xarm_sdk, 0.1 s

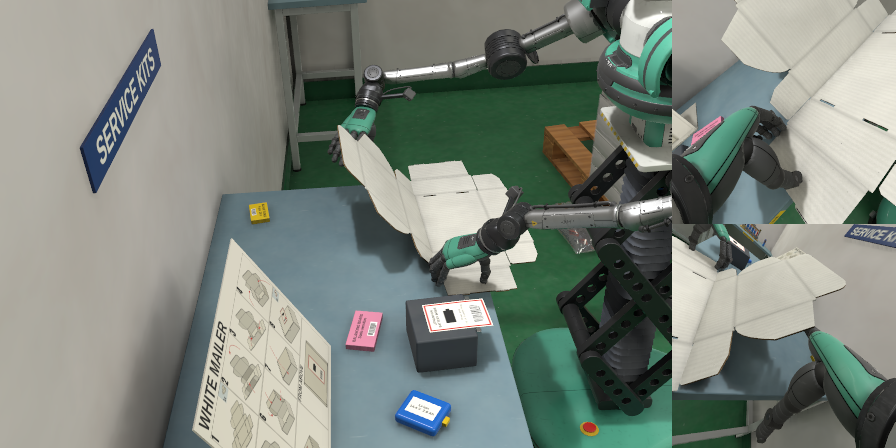R 629 -171 921, 12 28 -95, 36 88 30, 96, tips 17 -31 114, 29 151 86, 4 153 102, -18 145 97, -39 123 85. L 435 237 868, -5 -20 -98, -94 33 -2, 69, tips 15 -3 124, 21 -88 125, 5 -85 124, -13 -88 121, -27 -87 110. Base. Camera 625 1475 1830, 4 -83 -55, -100 0 -7
right.set_servo_cartesian([629.5, -171.4, 920.7, 162.5, 0.3, 157.8])
right.set_gripper_position(850)
right.move_thumb(16.9, -30.9, 113.8)
right.move_index(28.6, 151.1, 86.3)
right.move_middle(4.1, 153.0, 102.3)
right.move_ring(-18.0, 144.6, 97.4)
right.move_little(-38.5, 123.3, 84.9)
left.set_servo_cartesian([434.8, 237.2, 867.5, -178.7, -11.7, -109.5])
left.set_gripper_position(607)
left.move_thumb(15.1, -3.2, 123.8)
left.move_index(20.8, -88.3, 125.3)
left.move_middle(4.9, -85.1, 123.6)
left.move_ring(-12.8, -88.4, 121.5)
left.move_little(-27.0, -86.7, 109.9)
base.move(0.0, 0.0, 0.0)

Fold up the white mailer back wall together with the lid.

right.set_servo_cartesian([630.9, -170.0, 921.4, 162.5, 0.3, 158.3])
right.move_thumb(16.9, -31.0, 113.7)
right.move_index(26.6, 145.1, 94.3)
right.move_middle(4.4, 152.9, 102.7)
right.move_ring(-17.6, 144.3, 97.7)
right.move_little(-38.5, 123.4, 85.1)
left.set_servo_cartesian([429.7, 238.7, 846.9, -179.2, -12.1, -109.2])
left.set_gripper_position(609)
left.move_thumb(15.1, -6.4, 124.7)
left.move_index(20.8, -88.4, 125.3)
left.move_middle(3.8, -90.5, 125.9)
left.move_little(-27.8, -90.3, 108.5)
base.move(0.0, -0.1, 0.0)
